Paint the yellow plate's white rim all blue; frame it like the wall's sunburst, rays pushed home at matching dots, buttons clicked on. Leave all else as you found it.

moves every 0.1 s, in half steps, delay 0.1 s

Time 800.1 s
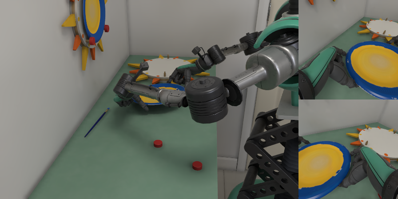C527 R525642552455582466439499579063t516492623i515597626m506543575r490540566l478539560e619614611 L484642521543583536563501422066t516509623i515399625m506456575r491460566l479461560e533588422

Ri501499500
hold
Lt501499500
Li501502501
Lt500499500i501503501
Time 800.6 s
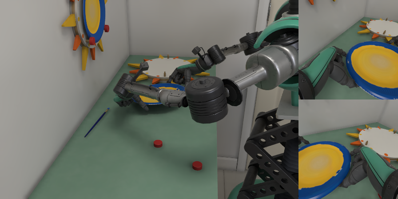C527 R525642552455582466438499579063t516492623i516596626m506543575r490540566l478539560e619614611 L484642521543582536563501422064t517508623i515402625m506456575r491460566l479461560e534588422

Ri501499501
hold
R500496500i501498501 Li502503501
R500482500t501501500 L503484501
R499464498i501499500 L503466501
R499452498e485480505 L501452502t500502500
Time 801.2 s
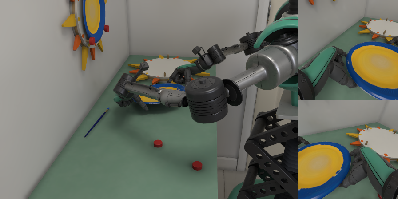C527 R525641552455582466439499579063t516492623i516596626m506543575r490540566l478539560e619613612 L485641521543582536563501422063t516508623i516404626m506456575r491460566l479461560e534588422

R499450503i501501500 L502452504t499504500
R502454513i500501500 L504456513i501500500
R503460525i500501500 L506462526
R505472542 L508474543
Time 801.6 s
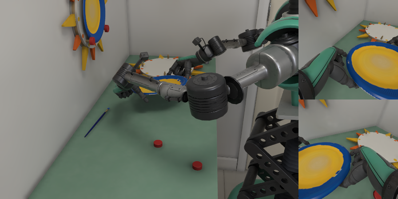C527 R525632553455582466438499579063t516493623i516597626m506543575r490540566l478539560e617610613 L485632522543583536563501422066t515512623i516405626m506456575r491460566l479461560e533585421

R509484554i500501499 L509484556i501500500e482492531
R510494562i500501499 L510496562
R510498562i500502499 L511498564i500499500
R510500562i500504499 L510500562
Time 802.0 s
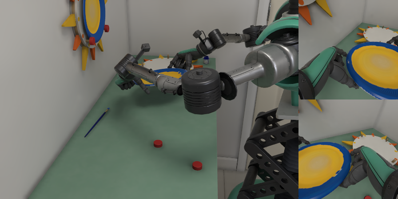C527 R526628563455582466438499579063t516493623i516598625m506543575r490540566l478539560e624606618 L486628531543583536563501422067t515512623i516404626m506456575r491460566l479461560e530584427

R510498562i500506499e546474526 L510500562
R510498562i500506499 L510500562i500501500
R510498562 L510500562
R510500562t501500500 L510498562
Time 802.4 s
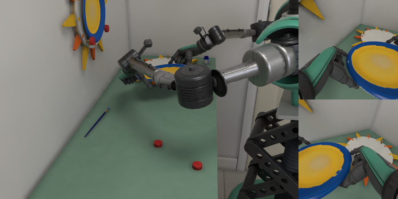C527 R528628575455582466438499579066t516493623i516604624m506543575r490540566l478539560e633602623 L488629544544583536563501422068t515512623i516402626m506456575r491460566l479461560e527585435

R511500564 L510498562e489494546
R511500564 L510500562e490492547
R511498564 L509498560
R510500562t501500500 L511500559
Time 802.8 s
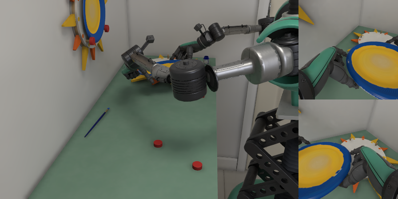C527 R530628587455582466438499579067t517492623i516605624m506543575r490540566l478539560e642597626 L490628556543583536563501422068t515512623i516403626m506456575r491460566l479461560e524584445

R510500562 L510498562
R510498562t500499501 L510500562i500496499
R510498562 L510500562i499495498
R510500562t500500501 L510500562
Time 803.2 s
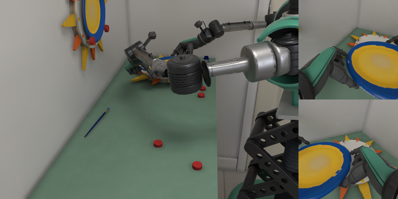C527 R532628600455582466438499579068t517492623i516605624m506543575r490540566l478539560e650593627 L492629569544583536562501422068t515512623i516402626m506456575r491460566l479461560e523585456

R510500562t499499500 L510498562i500496499
R512500561t499497500 L510498562i500496500e504494558
R512498561 L509500560e507494559
R512500561 L509500560e509496560
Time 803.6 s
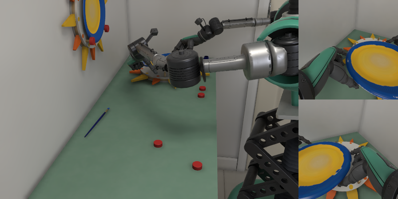C527 R534628612455582466438499579069t516490624i516605624m506543575r490540566l478539560e655589628 L495629581543583536562501422071t515512623i515396624m506456575r491460566l479461560e524585467

R510498562t499499500 L509500560
R510500562 L510500562
R509498560 L511500559
R509502551 L509504551
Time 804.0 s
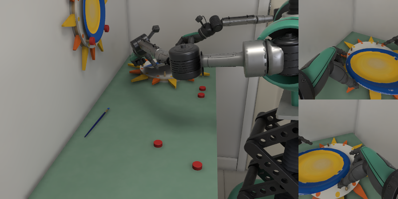C527 R536628625455582466438499579072t515488623i516605624m506543575r490540566l478539560e659587628 L496629593543583536562501422071t515512623i515395624m506456575r491460566l479461560e526584480

R509508540 L507508541
R505516524 L503514525
R503522510 L501522511
R500518500 L498518501
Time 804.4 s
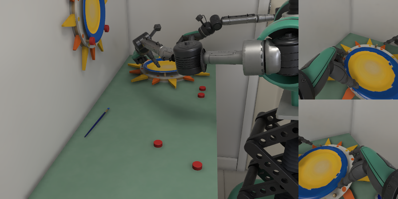C527 R538630633455582466438499579072t515488623i516605624m506543575r490540566l478539560e660586627 L498630602543583536562501422071t515512623i515395624m506456575r491460566l479461560e530586490

hold
hold
hold
hold
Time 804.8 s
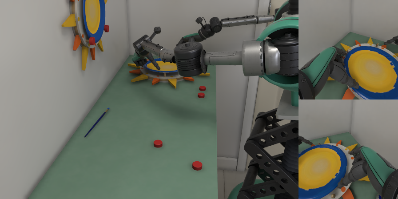C527 R538632634455582466438499579072t515488623i516605624m506543575r490540566l478539560e660586627 L498633602543583536563501422071t515512623i515395624m506456575r491460566l479461560e531587491

hold
hold
hold
hold
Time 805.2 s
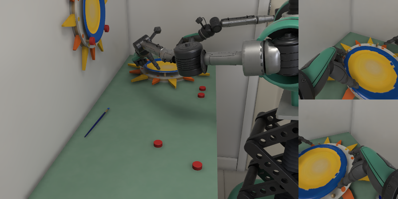C527 R538632633455582466438499579072t515488623i516605624m506543575r490540566l478539560e660587627 L498633602543583536563501422071t515512623i515395624m506456575r491460566l479461560e531587491

hold
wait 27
R504500503 L493498486
R505504506 L486498471
R508508507 L480502463
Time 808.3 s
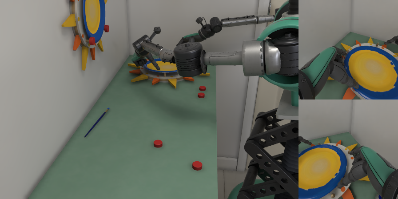C527 R538632634455582466438499579072t515488623i516605624m506543575r490540566l478539560e660586627 L497633601543583536563501422071t515512623i515395624m506456575r491460566l479461560e531587490

R508512507 L481506465
R507518505 L487514478
R506522504 L494522492
R504522503 L503526501
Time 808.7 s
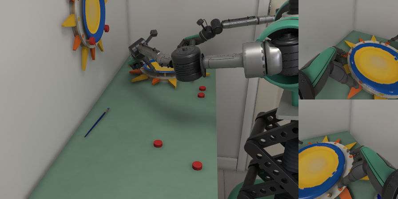C527 R540635635455582466438499579072t515488623i516605624m506543575r490540566l478539560e661586627 L494634595543583536563502422071t515512623i515395624m506456575r491460566l479461560e528588484

R501518502 L504524505e504504507
R499510498e496496502 L508514507e504500507
R499506498 L511508508
L512502510
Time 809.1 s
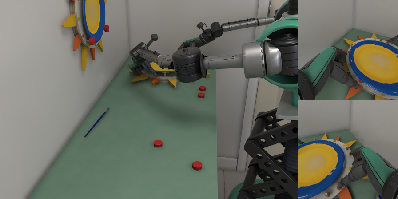C527 R540639635455582466438499579072t515488623i516605624m506543575r490540566l478539560e661587627 L495639596543583536563501422071t515512623i515395624m506456575r491460566l479461560e529590486

L509502509
L505500511
L503500510
L503500510
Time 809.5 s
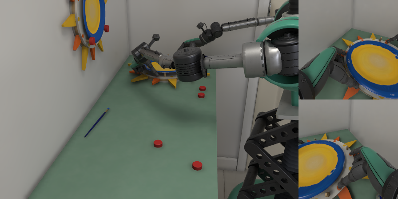C527 R540639635455582466438499579072t515488623i516605624m506543575r490540566l478539560e661586627 L496639598543583536563501422071t515512623i515395624m506456575r491460566l479461560e530590487

L503502510
L503502510
L503502510
hold
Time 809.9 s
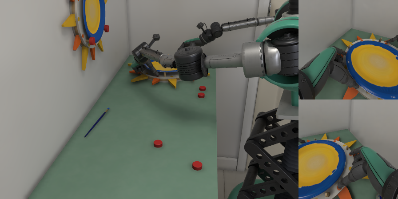C527 R540639635455582466438499579072t515488623i516605624m506543575r490540566l478539560e661586627 L497640600543583536563501422071t515512623i515395624m506456575r491460566l479461560e531590490

hold
hold
hold
hold
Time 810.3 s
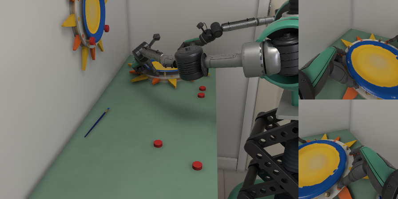C527 R540639635455582466438499579072t515488623i516605624m506543575r490540566l478539560e661586627 L497640601543583536563501422071t515512623i515395624m506456575r491460566l479461560e532590491

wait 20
L501500502
L503500505
hold
L503498505
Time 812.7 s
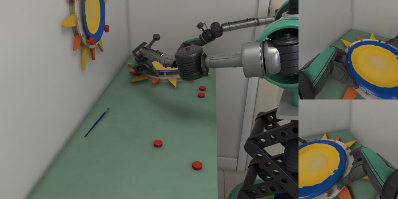C527 R540639635455582466438499579072t515488623i516605624m506543575r490540566l478539560e661586627 L497640601543583536563501422071t515512623i515395624m506456575r491460566l479461560e532590491

L500498504
hold
hold
hold
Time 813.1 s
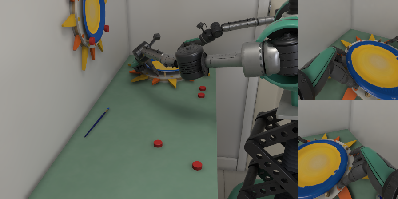C527 R540639635455582466438499579072t515488623i516605624m506543575r490540566l478539560e661586627 L497640602543583536563501422071t515512623i515395624m506456575r491460566l479461560e533590493

hold
hold
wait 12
L501500502
L500500504
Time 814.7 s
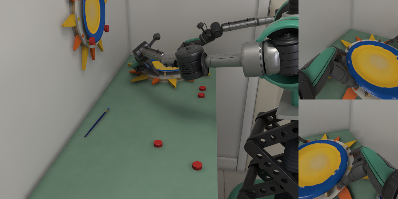C527 R540639635455582466438499579072t515488623i516605624m506543575r490540566l478539560e661586627 L497640602543583536563501422071t515512623i515395624m506456575r491460566l479461560e533590492

L501500506
L500498504
L500498504
hold
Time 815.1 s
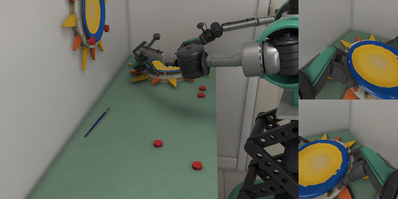C527 R540639635455582466438499579072t515488623i516605624m506543575r490540566l478539560e661586627 L497640603543583536563501422071t515512623i515395624m506456575r491460566l479461560e534590494

L499500498
L496500493
L497500490
L497500490
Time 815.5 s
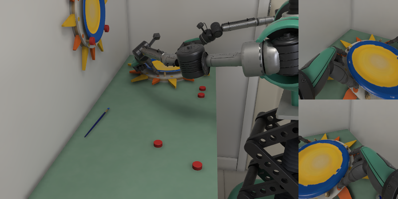C527 R540639635455582466438499579072t515488623i516605624m506543575r490540566l478539560e661586627 L497640603543583536563502422071t515512623i515395624m506456575r491460566l479461560e534590494

L497500490
L497500488
hold
hold
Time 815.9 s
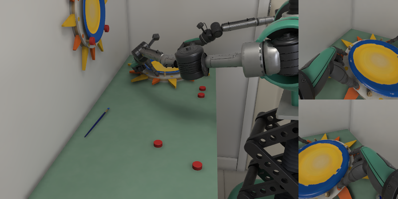C527 R540639635455582466438499579072t515488623i516605624m506543575r490540566l478539560e661586627 L496640601543583536563502422071t515512623i515395624m506456575r491460566l479461560e532590492

hold
L500498500
hold
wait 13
R507492505 L495492494
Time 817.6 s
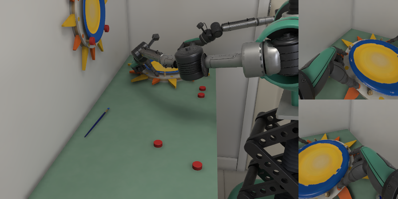C527 R540639635455582466438499579072t515488623i516605624m506543575r490540566l478539560e661586627 L496640600543583536563501422071t515512623i515395624m506456575r491460566l479461560e532590491

R513484509501500497500 L488484490498500501500
R513472509505500493500 L488470490495500507500
R506464504511500486500 L493462495489500514500
R503462501516500479500 L497460499484500521500
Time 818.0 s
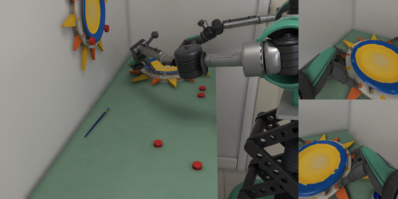C527 R542635637457584468438499579072t515488623i516605624m506543575r490540566l478539560e662585627 L494636599540585534563501422071t515512623i515395624m506456575r491460566l479461560e531589490

R500466500519500475500 L500466500479500526500e494446505
R500470500522500472500 L503470501477500527500
R500472500523500471500 L503472501477500527500
R499474498523500471500 L503474501477500527500
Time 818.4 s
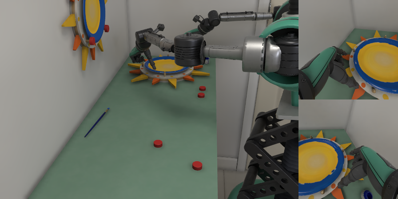C527 R543629638473594480438499579072t515488623i516605624m506543575r490540566l478539560e658585628 L493630598525594522562501422071t515512623i515395624m506456575r491460566l479461560e530579491

R499474498522500472500 L500476500478500528500
R499476498521500474500 L500478500477500527500
R499480498520500477500 L503480501480500523500
R499486498515500481500 L503484501486500518500
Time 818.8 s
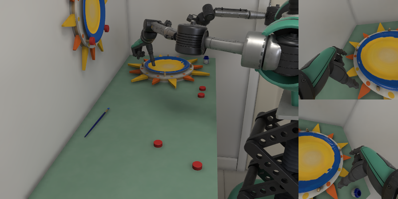C527 R543625638491599495438498578072t515488623i516605624m506543575r490540566l478539560e649586629 L492626598507600507562501422071t515512623i515395624m506456575r491460566l479461560e532571494

R499490498509500487500 L502490499491500513500
hold
R500498500
R501498502502500499500
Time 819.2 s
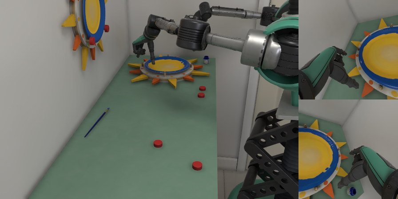C527 R543623638499600501438499578072t515488623i516605624m506543575r490540566l478539560e644586629 L492624598499600501562502422071t515512623i515395624m506456575r491460566l479461560e533568496

R500498500
hold
hold
hold
hold
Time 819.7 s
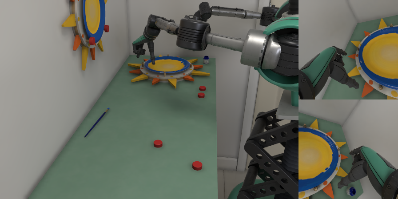C527 R543623638499600501438499578072t515488623i516605624m506543575r490540566l478539560e644586629 L492624598499600501562502422071t515512623i515395624m506456575r491460566l479461560e533568496

hold
Li502499500m500500504
Li504499500m499496522
Li507500500m499473543
Li507500501m500448545
Lm501444529
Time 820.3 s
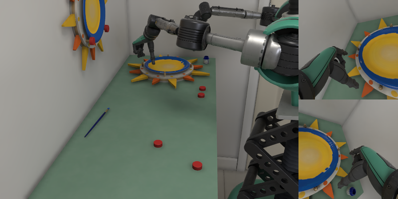C527 R543623638499600501438499578072t515488623i516605624m506543575r490540566l478539560e644586629 L492624598499600501562502422076t515512623i520397625m505445608r491460566l479461560e533568496

Lm501463508
L500498500m501482500
hold
hold
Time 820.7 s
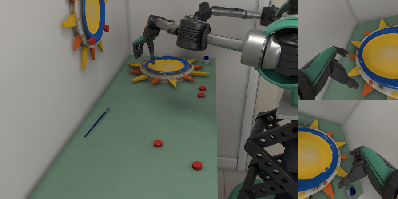C527 R543623638499600501438499578072t515488623i516605624m506543575r490540566l478539560e644586629 L492624598499600501562502422096t515512623i524394624m506396625r491460566l479461560e533568496

hold
Ri501500500m500500504
Ri504501500m499504522
Ri506501500m499527543
Ri507502500m500552545
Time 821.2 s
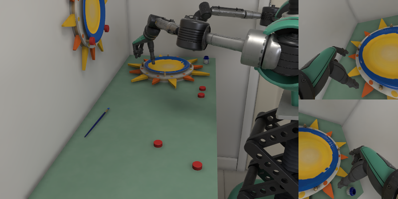C527 R543623638499600501438499578071t515488623i518604624m505544588r490540566l478539560e644586629 L492624598499600501562502422096t515512623i524394624m506394625r491460566l479461560e533568496

Rm501556529
Rm501537508
Rm501519500
hold
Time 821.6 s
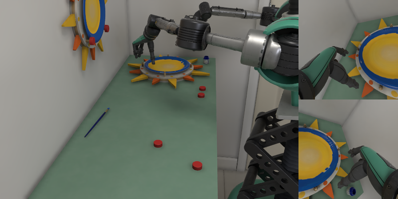C527 R543623638499600501438499578096t515488623i524606624m506601626r490540566l478539560e644586629 L492624598499600501562502422096t515512623i524394624m506394625r491460566l479461560e533568496

hold
Rm500501500
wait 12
R504502485500492500500t500502501i500497501m500497500
R505504469500484500500t500508501i500492501m500492500
R508508449500474500500t500511501i500487501m500488500
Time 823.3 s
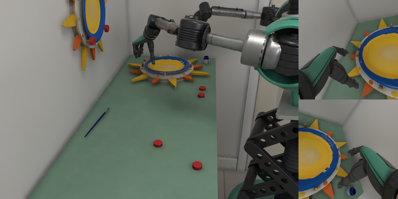C527 R543623637499600501436499577096t515488623i524606624m506606625r490540566l478539560e644586629 L492624598499600501562502422096t515512623i524394624m506394625r491460566l479461560e533568496

R509510436498466501500t500512501i500487500m500488500
R511510428497462499500t500512500i500489500m500488500
R512510425499460498500t500512500i500488500m500488500
R511510423500460500500t500512500i500488500m500488500
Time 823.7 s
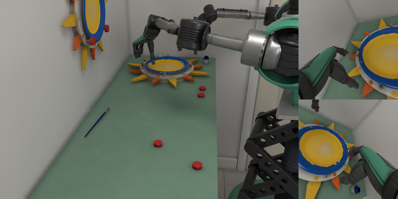C527 R545625626499600501422499562074t515502625i524590625m506592625r490540566l478539560e648586629 L492624598499600501562502422096t515512623i524394624m506394625r491460566l479461560e533568496

R510510424500460500500t500512500i500489500m500488500
R511510423497460499500t501512499i500496500m500495499r500500499l500500499e511494499
R512512425499460498500t500499500i500499500m500499500r499500500l501500500e509496500
R510510426500460500500t500501500i500499500m500498500r500500501e504498500
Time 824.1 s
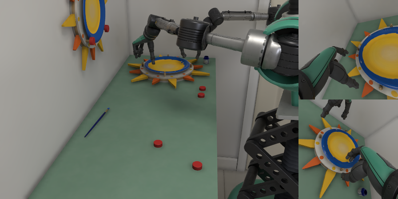C527 R547627610499600501407499538046t515516624i524577626m506578625r490540566l478539560e651586629 L492624598499600501562502422096t515512623i524394624m506394625r491460566l479461560e533568497

R511512423500460500500t500511498i499492499m500492499r500500499l500501500
R510510424497460499500t502531492i499483497m500484496r500500497l500500498
R510510424497460499500t500502500i500498500m500499500r499500500l500501500
R511510423499460498500t499490502i501506501m500505501r500500501l500500501
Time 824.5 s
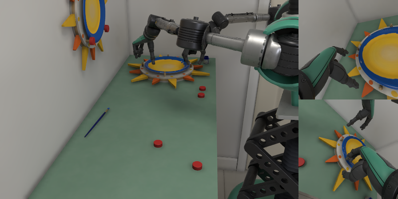C527 R550630595499600501401499511028t516528622i523570625m506571624r490540565l479539559e652586629 L492624598499600501562502422096t515512623i524394624m506394625r491460566l479461560e533568497

R511510423500462500500
R511512423500460500500
R510512424500460500500
R510512426499460498500
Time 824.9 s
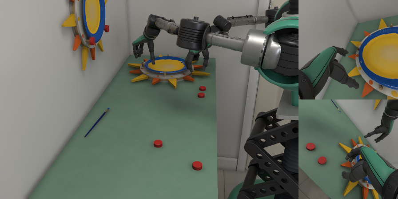C527 R552632580500600501401500483042t515519624i524576626m506576625r490540566l478539560e649589628 L492624598499600501562502422096t515512623i524394624m506394625r491460566l479461560e533568497

R510510429499464498500
R509508440499470498500
R508506452500476500500
R505504469498482501500
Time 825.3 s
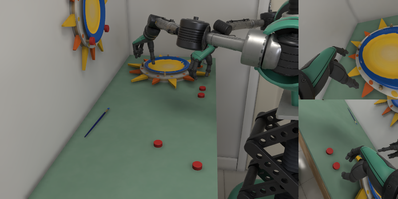C527 R554634566500600500409501459043t514518624i524576626m506576625r490540566l478539560e643592627 L492624598499600501562502422096t515512623i524394624m506394625r491460566l479461560e533568497

R503502479498488501500e491498500
hold
R501500497
hold
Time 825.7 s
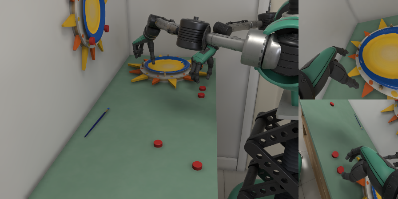C527 R555635561500600500413500451043t515518624i524576626m506576625r490540566l478539560e640592627 L492624598499600501562502422096t515512623i524394624m506394625r491460566l479461560e533568497

hold
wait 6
R502520504
R505542506
R506548508
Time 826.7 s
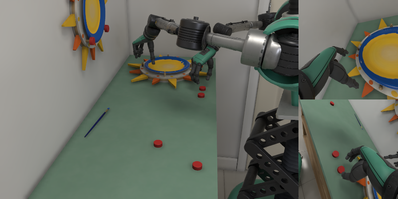C527 R555637561500600500413500451043t515518624i524576626m506576625r490540566l478539560e641593627 L492624598499600501562502422096t515512623i524394624m506394625r491460566l479461560e533568497

R503538505
R501530502
R502524499
R502514499
